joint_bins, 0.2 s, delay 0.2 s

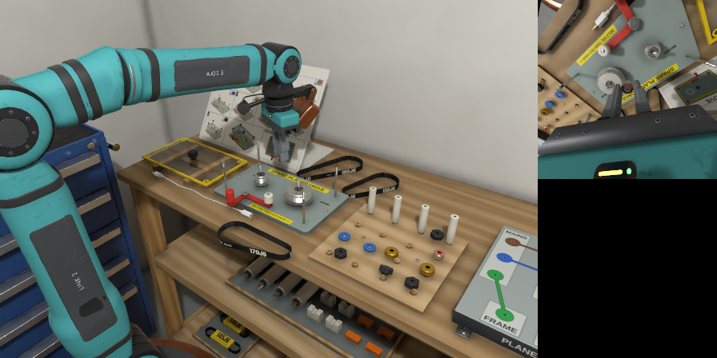R joints 19 -9 108 -1 81 18, 530 -166 127, -1 -1 -100, 60 80 -1, 21. Camera -297 -589 612, 75 42 -51, 46 -89 -5

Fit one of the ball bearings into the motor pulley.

125 128 133 128 122 130 0
